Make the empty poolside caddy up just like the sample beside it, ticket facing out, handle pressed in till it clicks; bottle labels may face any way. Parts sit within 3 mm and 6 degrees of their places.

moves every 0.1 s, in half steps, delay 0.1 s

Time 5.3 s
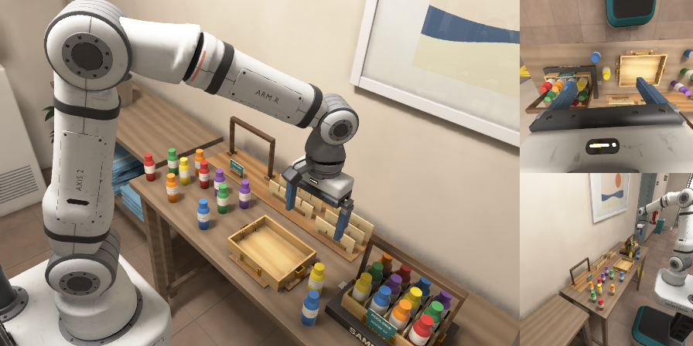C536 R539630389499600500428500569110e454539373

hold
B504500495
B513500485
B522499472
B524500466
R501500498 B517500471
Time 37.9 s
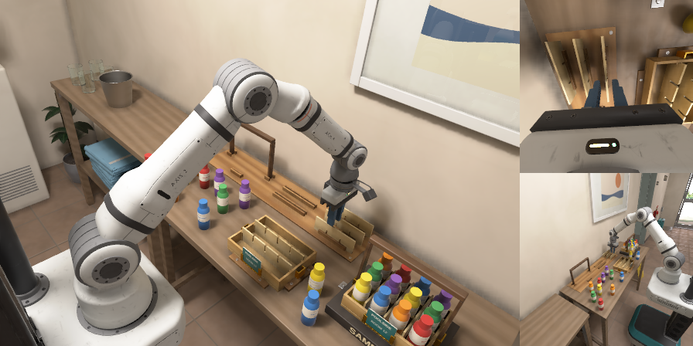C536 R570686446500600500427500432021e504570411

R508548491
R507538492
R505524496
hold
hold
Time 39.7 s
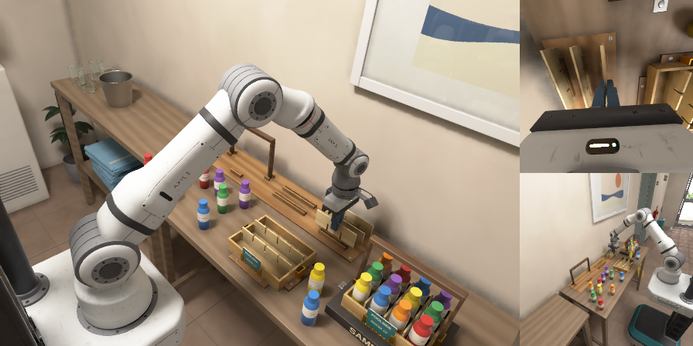C536 R570682444500600500425500434003e504569409

R459458475502546501500
R451476469502556501500
R451488469502558501500
R451494469502558501500
R451496469502558501500
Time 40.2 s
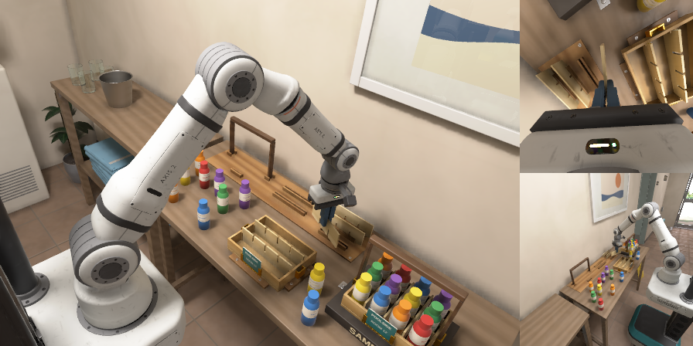C536 R558676437500600501403501476003e494558403

R450496468502558501500
R451496469502558501500
R450496470502558501500
R450496470502558501500
R451496469502558501500
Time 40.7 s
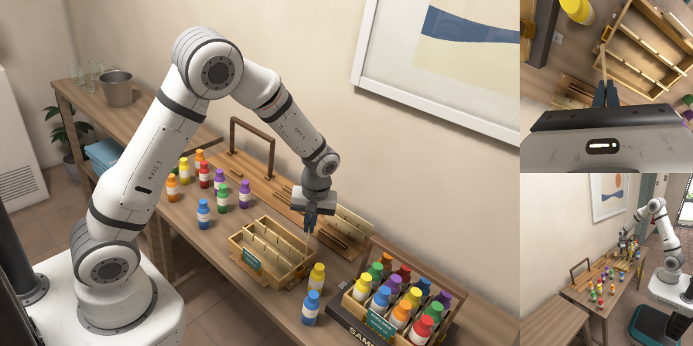C536 R544675428501600503406501533003e485551398

R451494469502558501500
R451496469502558501500
R454498472500554500500
R466508479500540500500
R479518488500524500500
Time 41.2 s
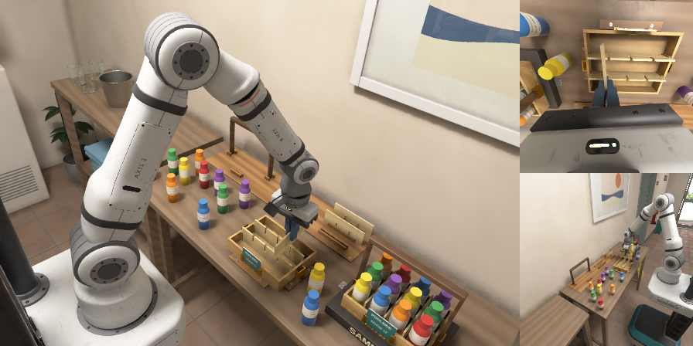C536 R534675422503600502428500569003e477546394

R492516493
R498506496500504500500
hold
hold
R499508502
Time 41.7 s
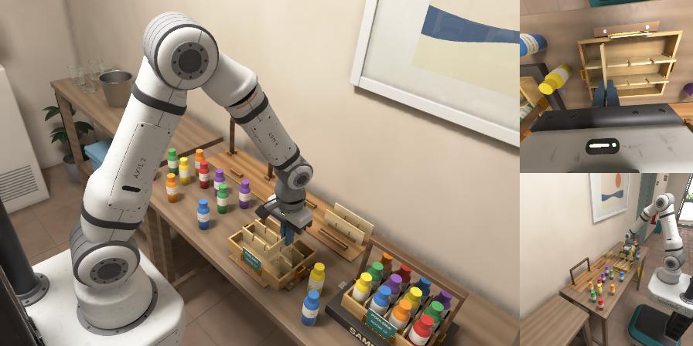C536 R533677421503600502432500573003e478547394

R498516503
R499520502
R500520500
R500518500503500499500
R500516500
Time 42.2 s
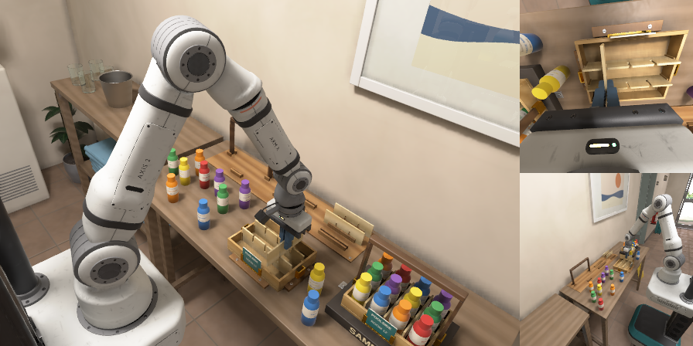C536 R533682421503600503432500573003e481548395

R498512499
R497506498
R498504499497500501500
R500506500495500504500
R502508501494500506500
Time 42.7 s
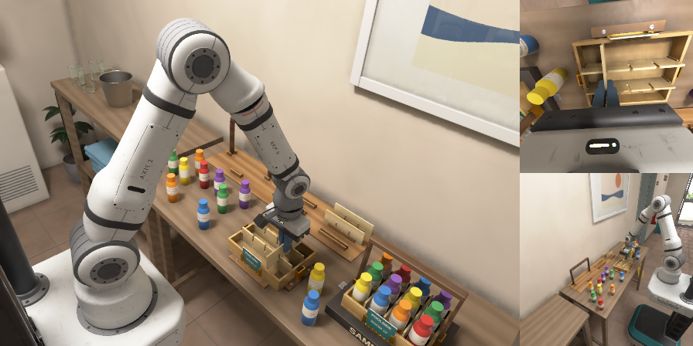C536 R532684421502600502432500573003e483550396

R502508501
R500504500499500502500
hold
hold
hold
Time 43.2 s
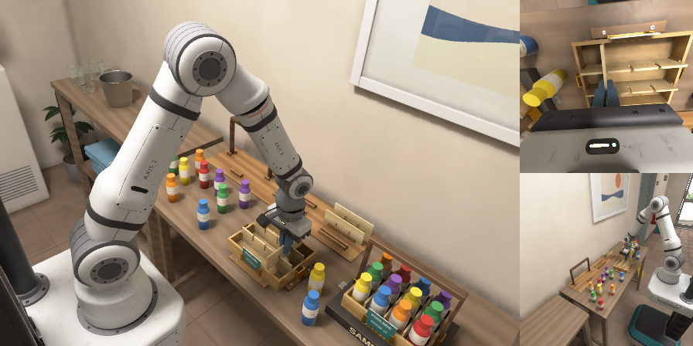C536 R532685421500600500432500573003e484551397

R500504500
R500508500
R500512500
R500512500
R500512500
R500512500
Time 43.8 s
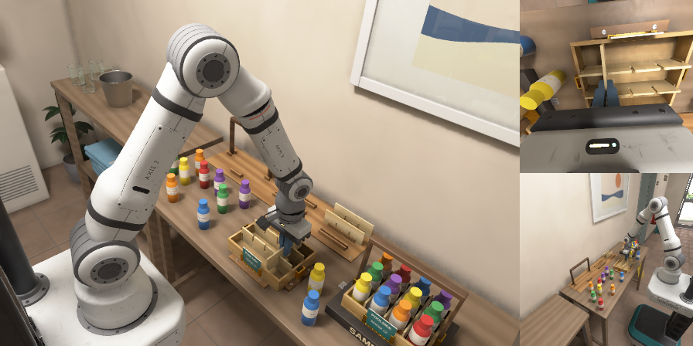C536 R532688421500600500432500573003e486552398

R500512500
R500512500
R500510500
R500510500
R500510500500500500517
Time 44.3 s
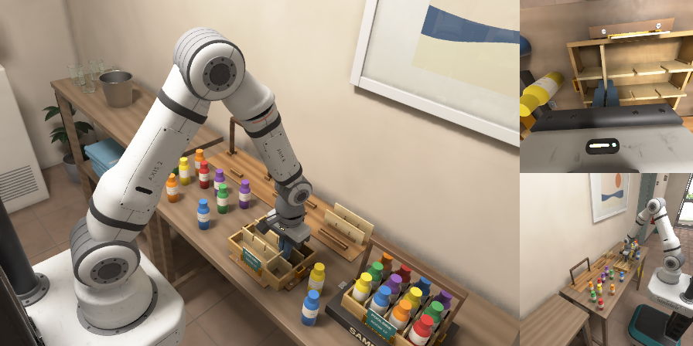C536 R533691421500600500432500573003e488553399

R500508500
hold
hold
hold
hold
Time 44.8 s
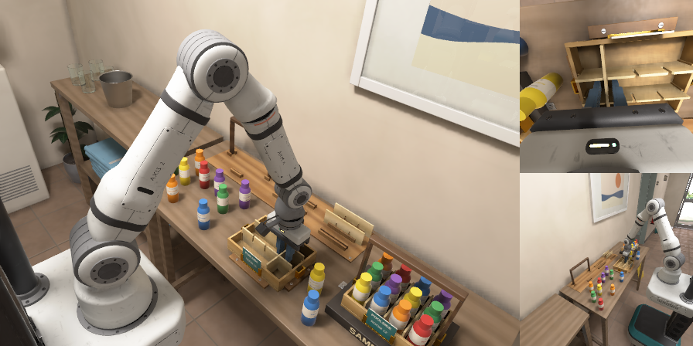C536 R533692421500600500432500573020e489554400

R500474500
R502450501500498500500
R516438512500484500500
R532446524500468500500
R549466539500452500500
R555486545500442500500
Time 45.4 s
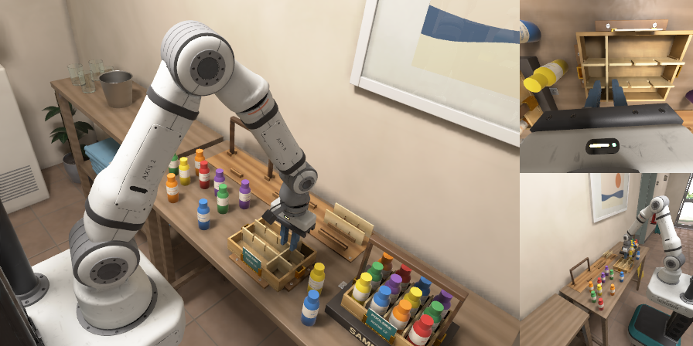C536 R537680424500600500421500562020e484551398

R560496548498438499500
R561498546498438499500
R561496546500440500500
R561496546500440500500
R560498548500438500500
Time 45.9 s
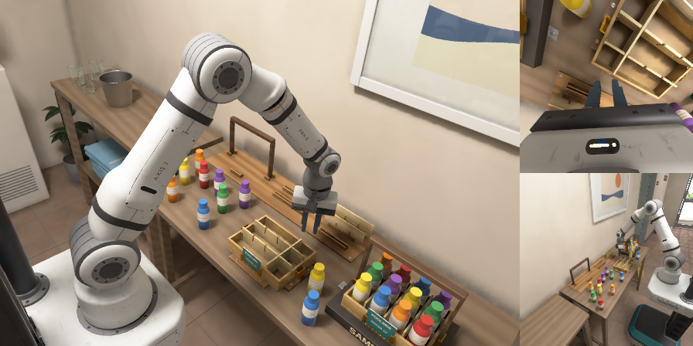C536 R553679436500600500401500511020e494558405

R560498548500438500500
R560496548501438498500
R561496546501438498500
R559496545501440498500
R558496544500444500500
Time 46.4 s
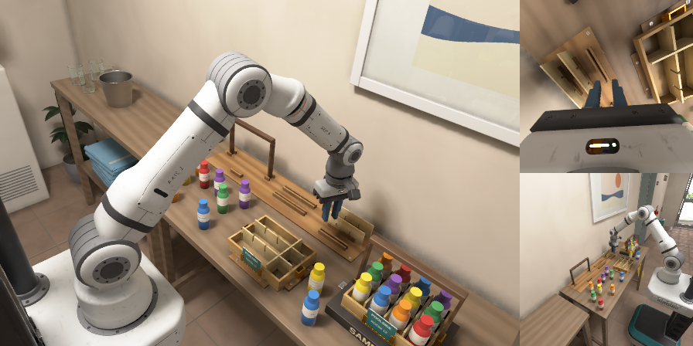C536 R569678449500600500410500457020e503569411

R544496536500454500500
R530498525501468498500
R514498511501484498500
R505500503
hold
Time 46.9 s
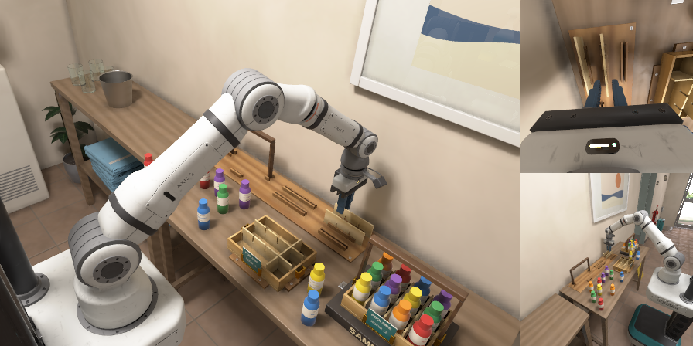C536 R577678455499600500427500432020e507575415

R500500500
R500502500
R502518497
R507538492
R508550491
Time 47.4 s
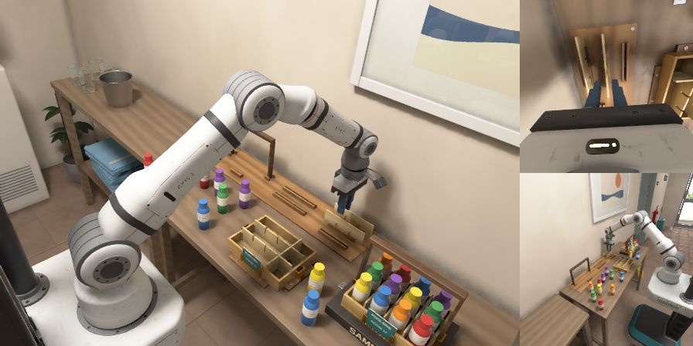C536 R578680455500600500427500432020e508577415

R510552492
R507548492
R507540492
R503524495
hold
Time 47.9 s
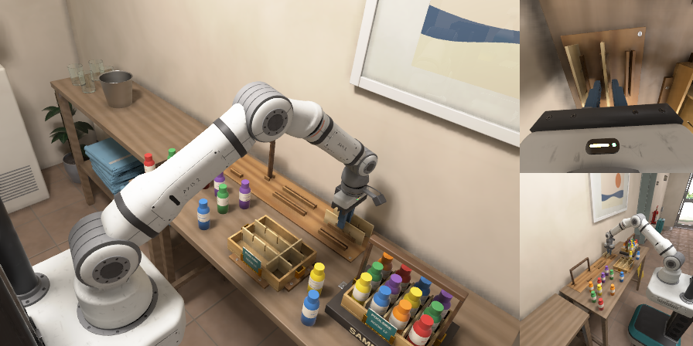C536 R580692453499600500427500432020e512582416

hold
R500498500500500500480
hold
hold
hold
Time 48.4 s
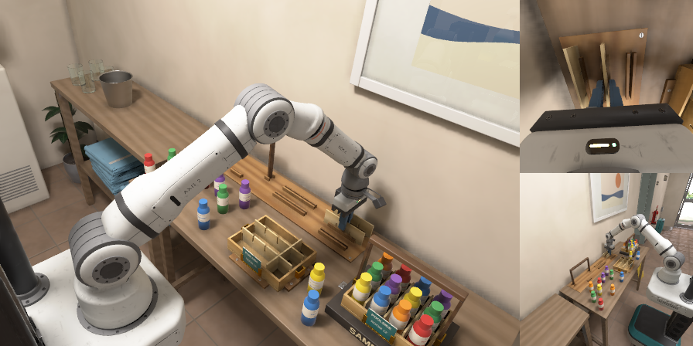C536 R580693453500600500427500432004e512582416

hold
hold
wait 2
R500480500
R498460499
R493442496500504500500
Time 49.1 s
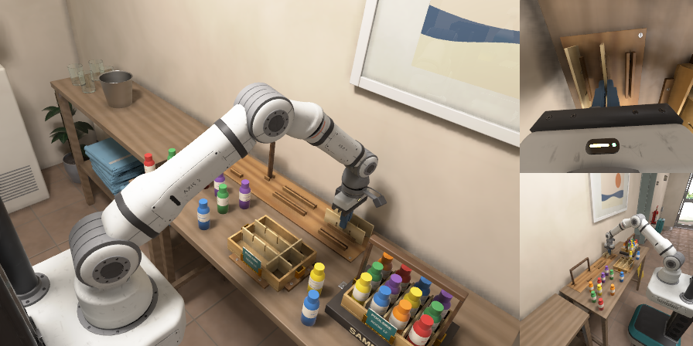C536 R580689453500600500427500432003e511580415

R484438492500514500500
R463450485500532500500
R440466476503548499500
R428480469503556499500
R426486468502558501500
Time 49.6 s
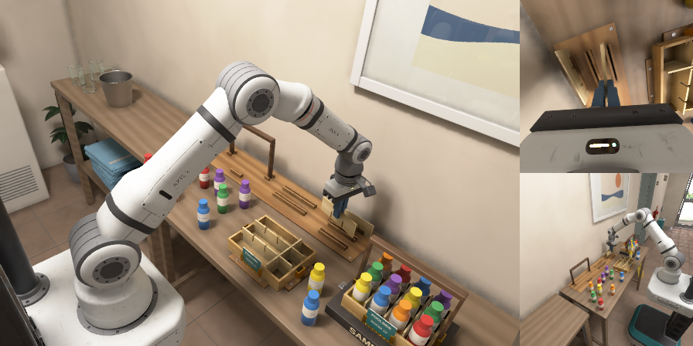C536 R569678448501600501409501458004e501567410

R427490470501558503500
R429490471502558501500
R427488470502560501500
R428488469502560501500
R428490469502558501500
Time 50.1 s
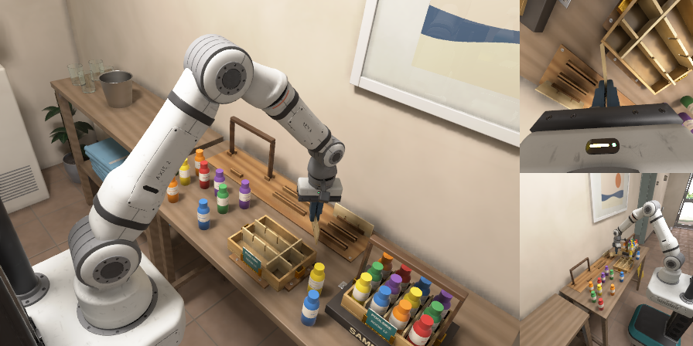C536 R550675441501600502401501510003e489555404

R428490469502558501500
R427488470502558501500
R430490470502558501500
R431494471502558501500
R435500473502554501500
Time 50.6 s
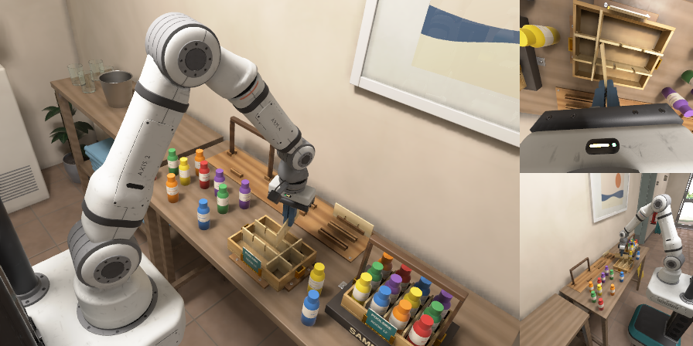C536 R531673433503600503419501559003e475546398

R453516481502538501500
R474528489502520501500
R493524496499508502500
hold
R498500499
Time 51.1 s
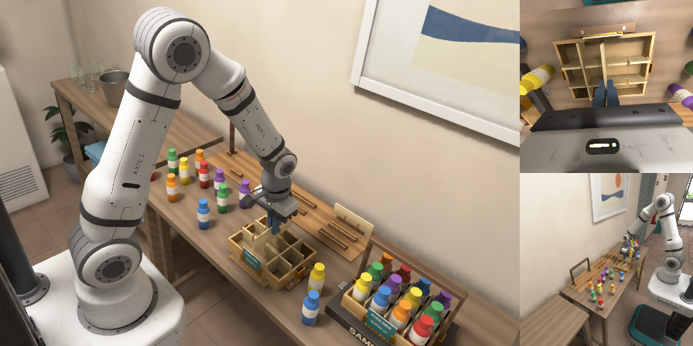C536 R525677430503600502432500573003e474546397

hold
R500502500
R500508500
R500514500
R501518498501500498500
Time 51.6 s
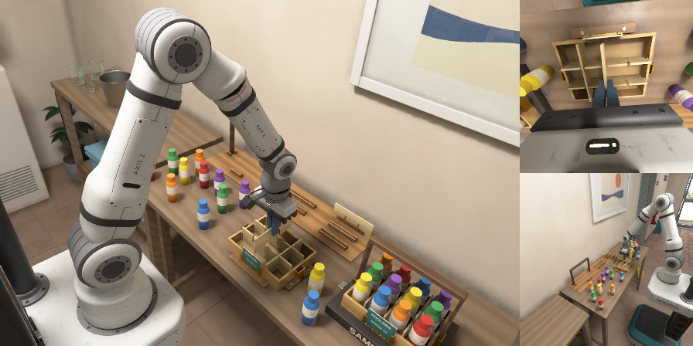C536 R524679430503600502431500573003e475546398

R500520500
R500520500503500499500
R500518500
R499510497
R497504498
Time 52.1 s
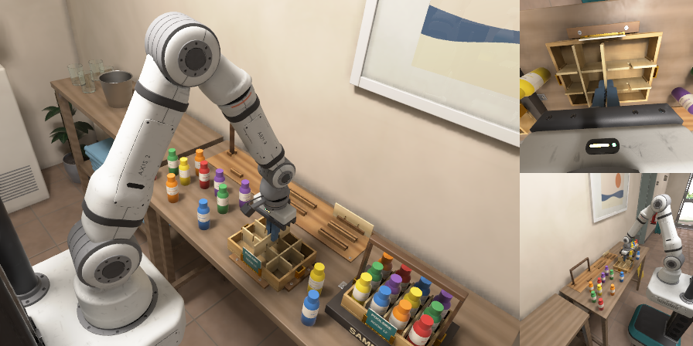C536 R524683430503600504431500573003e478548399

R498504499497500501500
R500508500495500504500
R502510501494500506500
R502508501
R500502500499500502500
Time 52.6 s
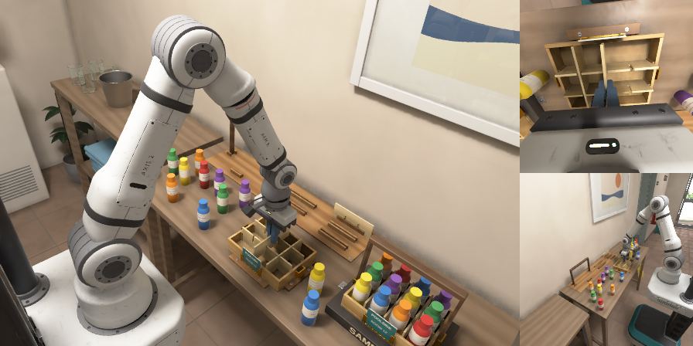C536 R524685430501600501432500573003e480549401

R500500500
hold
hold
R500502500
R500506500
R500510500
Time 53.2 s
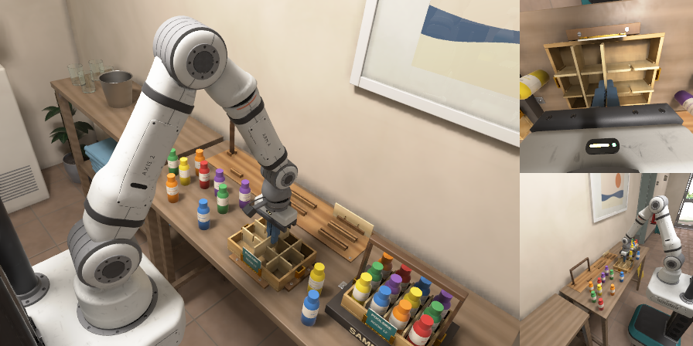C536 R524686430500600501432500573003e481550402

R500512500
R500512500
R500512500
R500510500
R500510500
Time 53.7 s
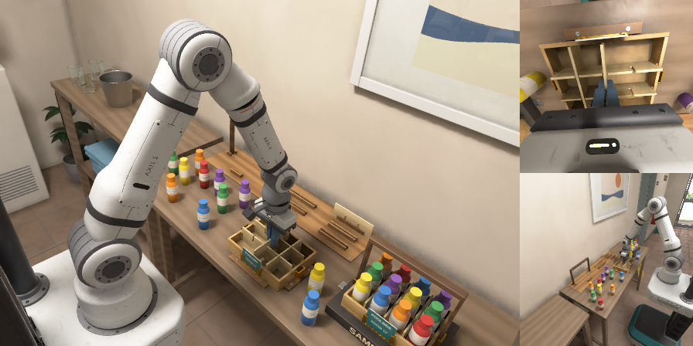C536 R525689430500600501432500573003e483551403

R500512500
R500512500
R500512500
R500508500500500500517
hold
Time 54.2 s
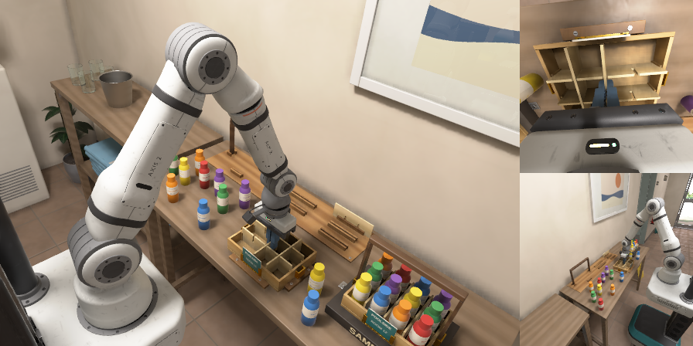C536 R525691430500600500432500573003e485553404

hold
R500502500
hold
hold
hold
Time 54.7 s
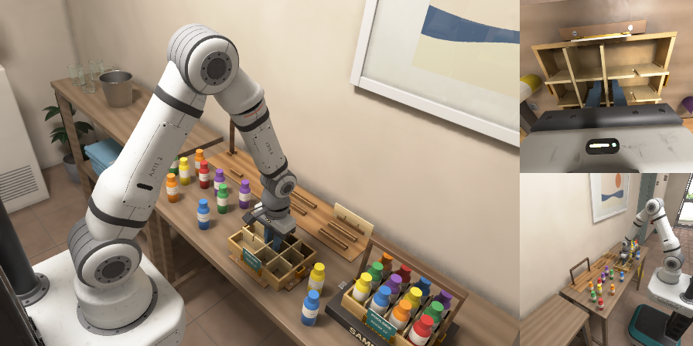C536 R525692430500600501432500573020e485553404

hold
R500474500
R503450502500498500500
R520438510500486500500
R542446523500470500500
R565466536498454499500
R577486543498442499500
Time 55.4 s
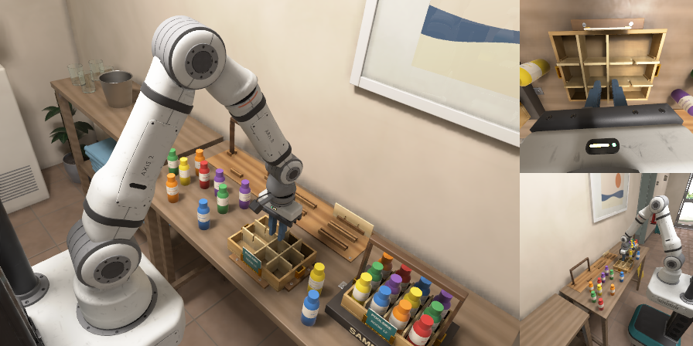C536 R531680433500600501422500562020e481550402

R583496548499438502500
R586498547500438500500
R584496546500438500500
R582496547499438497500
R583496548501438498500
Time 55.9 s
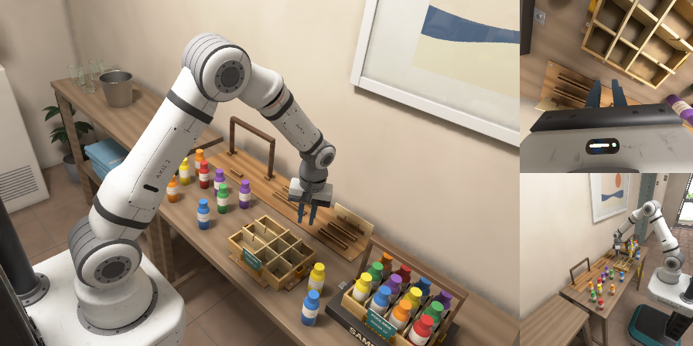C536 R552679445499600500401499511020e494560409

R583498548501438498500
R584496546500438500500
R584496546498438499500
R583496545499440497500
R577498543501442498500
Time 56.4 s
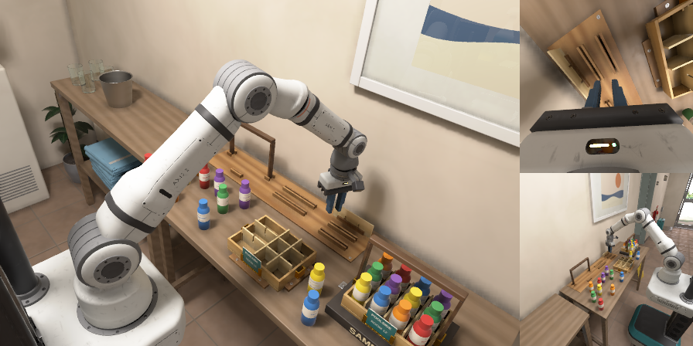C536 R576678458500600500412499452020e506575416

R561498534501454498500
R542498523500468500500
R522498511500484500500
hold
R500500500501500498500
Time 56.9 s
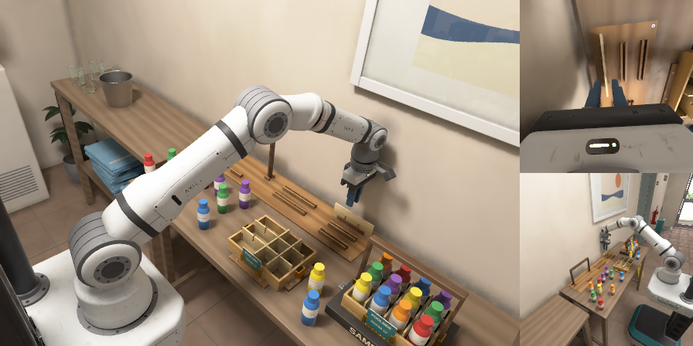C536 R586678464499600500427499432020e512585419

hold
hold
R504518498
R507538492
R510552492
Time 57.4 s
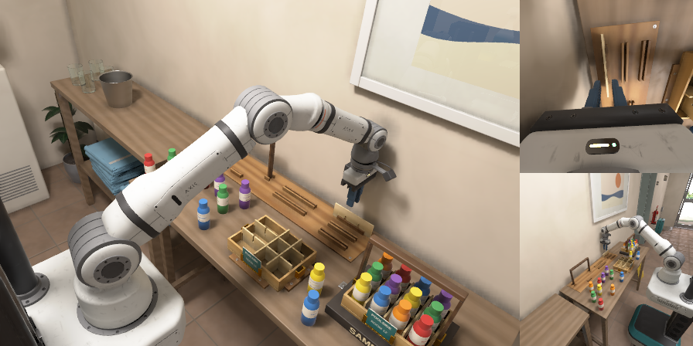C536 R586680463500600500427500432020e513587419

R510552492
R508548491
R507540492
R503524495
hold
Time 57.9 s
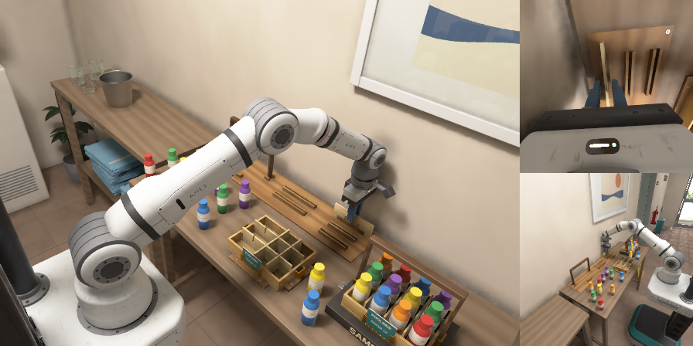C536 R589692461500600500427500432020e517592420

hold
R500498500500500500480
hold
hold
hold
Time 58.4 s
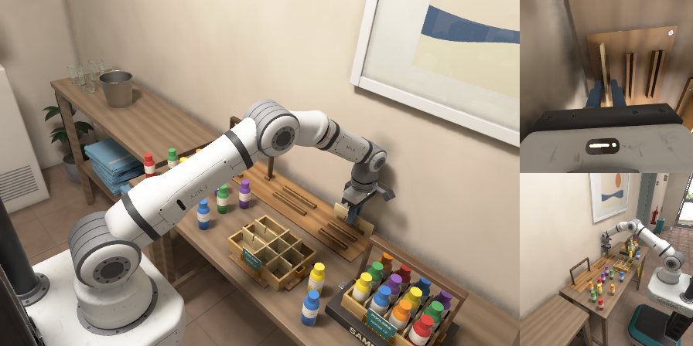C536 R589693461500600500427500432009e517592420

hold
hold
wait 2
R500480500
R498458499
R494438499500502500500
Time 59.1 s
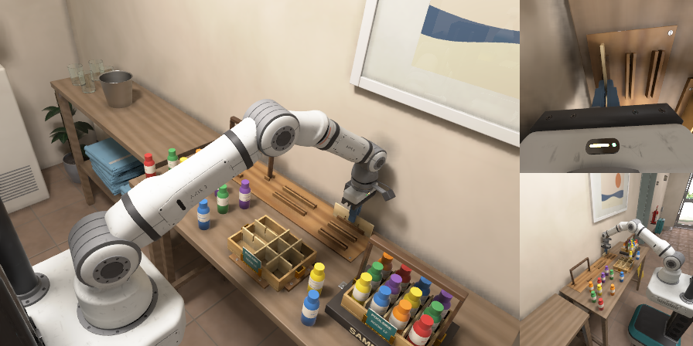C536 R589690461500600500427500432003e516590419

R484434495500510500500
R456444488500528500500
R427460477502544501500
R408476471502554501500
R405488469502558501500
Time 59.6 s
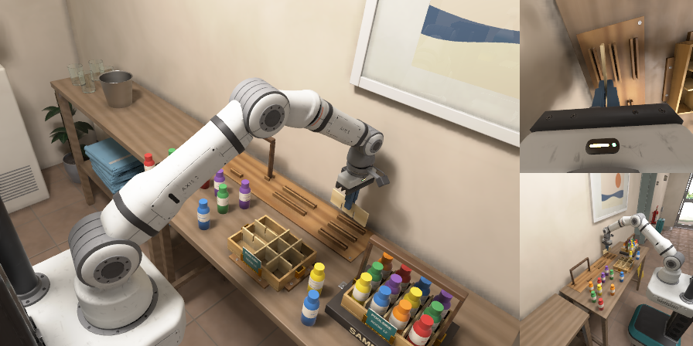C536 R578677458500600501413501450003e505573415

R405496469502560501500
R405496469502560501500
R405496469502560501500
R405496469502560501500
R404496470502560501500
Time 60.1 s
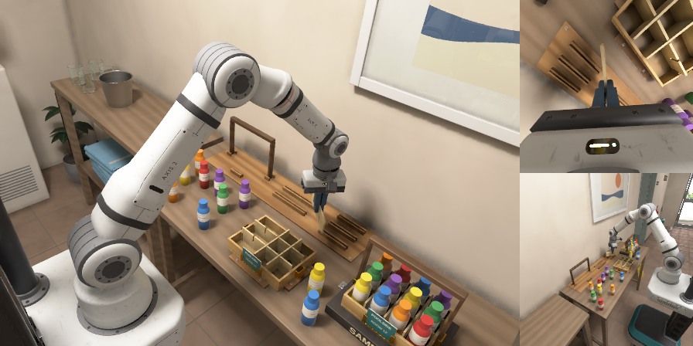C536 R553676450501600502400501502003e490557409

R404494470502558501500
R406494470502558501500
R406496470501560503500
R406496470501558503500
R414498472502554501500
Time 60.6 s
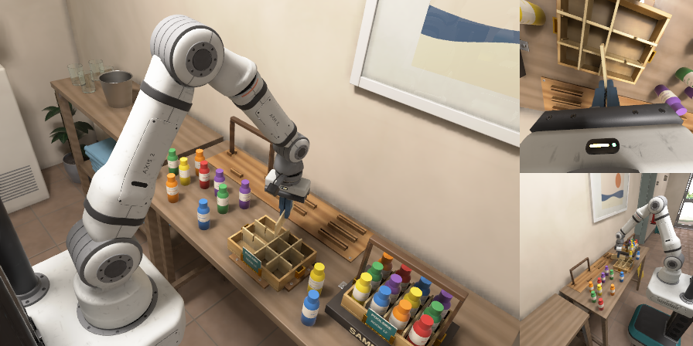C536 R528675442502600502415501553003e474547402

R435508480502540501500
R461518488502526501500
R484516495
hold
hold
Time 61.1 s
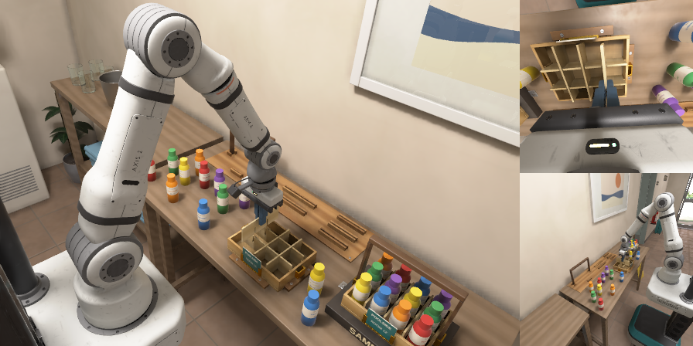C536 R516677438503600503432500573003e470545400

hold
R500508500
R500516500
R500520500
R500522500501500498500
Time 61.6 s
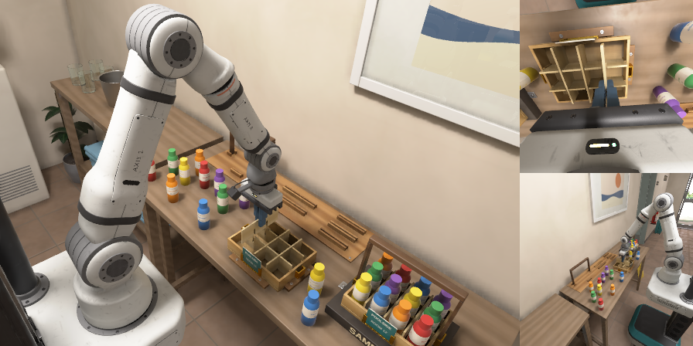C536 R516680438503600503432500573003e472546402

R501520498
R501516498
R498510499
R497506498
R498506499499500502500
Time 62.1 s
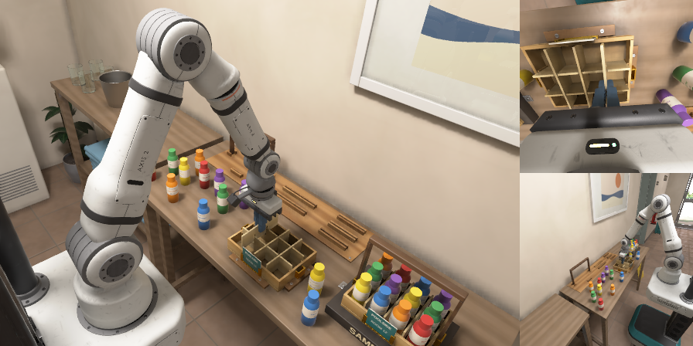C536 R516683438504600503432500573003e474547404

R500506500497500505500
R502508501494500506500
R502506501495500504500
R502504501
hold
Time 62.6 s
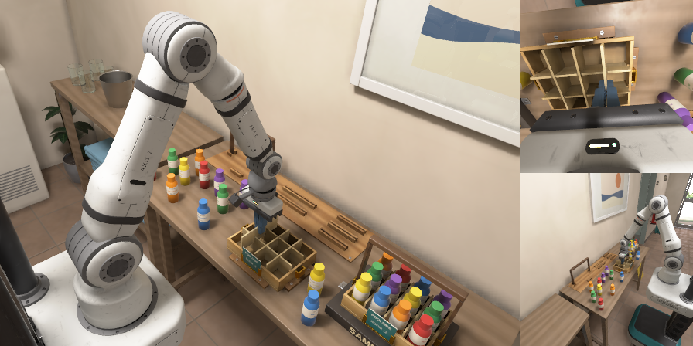C536 R516685438500600500432500573003e476549406

R500500500
hold
hold
R500504500
R500508500
R500512500
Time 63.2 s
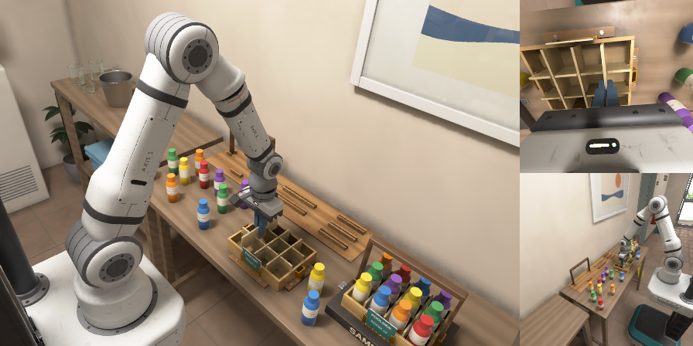C536 R516686438500600500432500573003e477550406

R498512499
R498512499
R500512500
R500512500
R500510500
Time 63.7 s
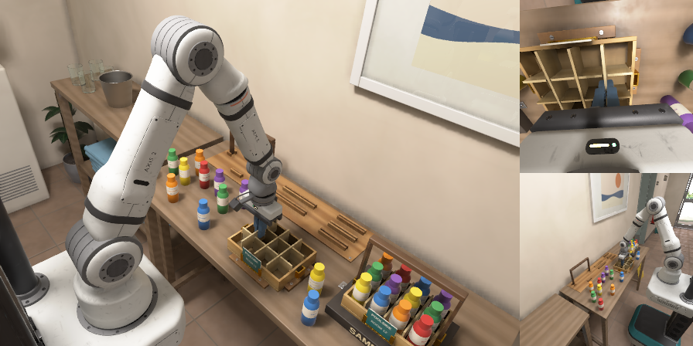C536 R516690438500600500432500573003e479551408

R500510500
R500512500
R500512500500500500517
R500508500
hold
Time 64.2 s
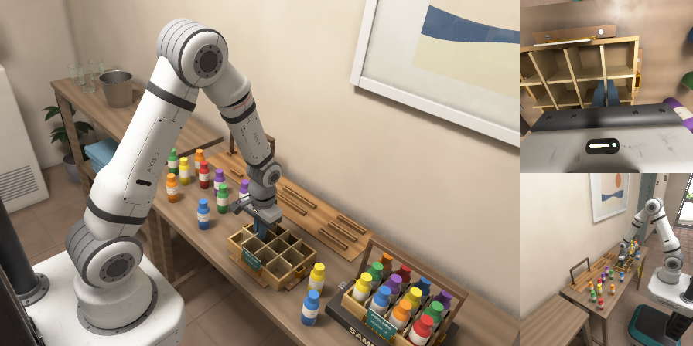C536 R516692438500600500432500573014e481552409

hold
hold
hold
R500478500
R500454500500500500526
R498432508
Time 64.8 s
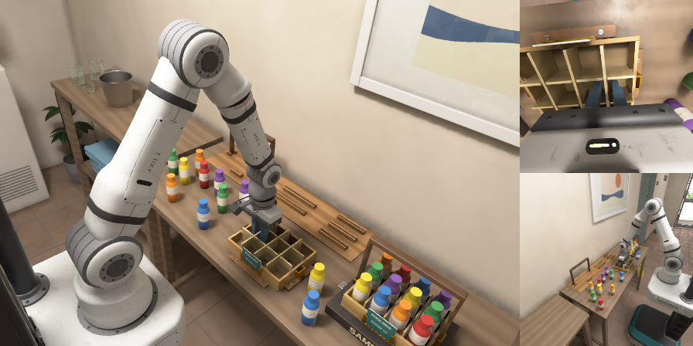C536 R516689438500600500432500573020e478550407

R493428524
R487442553
R478460580
R474476594
R474480598
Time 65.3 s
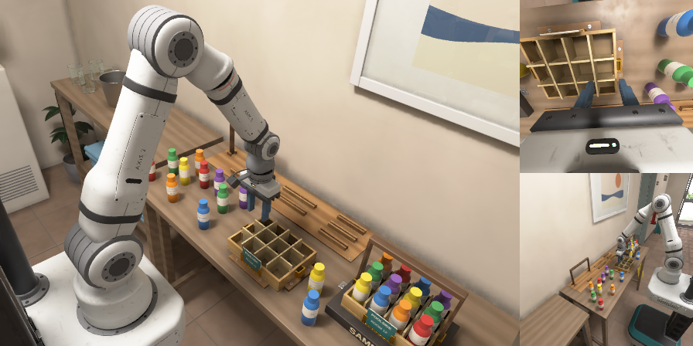C536 R513675451501600500432501573046e469547408

R474482598
R474482598
R474482594
R476484586502500501500
R482498561
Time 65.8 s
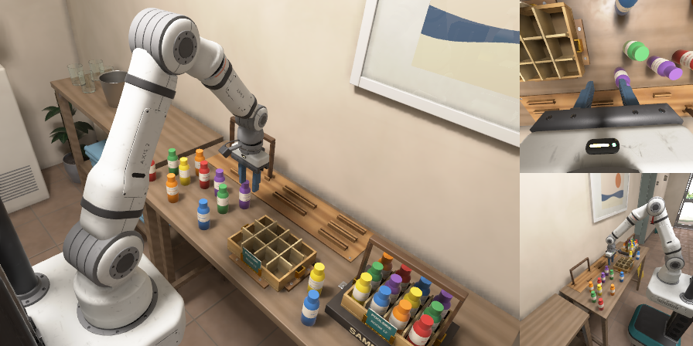C536 R506670476501600499432501573046e467551419

R489510538
R495510516
R500504504
hold
hold
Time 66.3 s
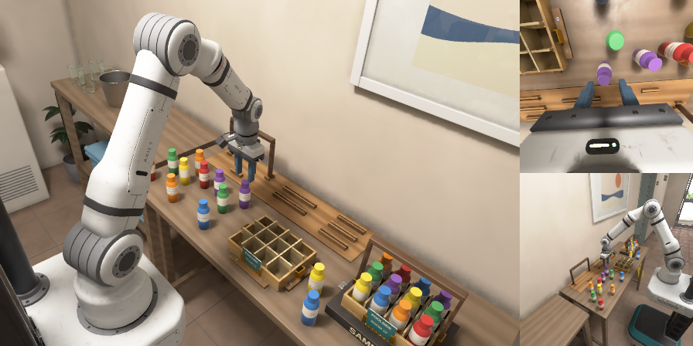C536 R505672483500600500432500573046e467553422

R501516498
R501532494
R501540494
R501534494
R500520496
